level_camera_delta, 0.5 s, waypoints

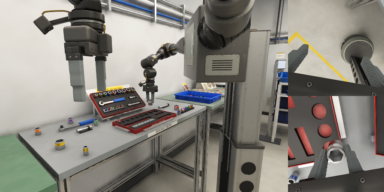R 43 277 1268, 0 100 0, -74 0 68, 34. L -113 54 369, 0 100 0, 9 0 100, 110. Base. Camera 1255, 0 18 98, 100 2 0

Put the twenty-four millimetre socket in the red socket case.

R463531425500499500489 L500500500500500500500 B500500500
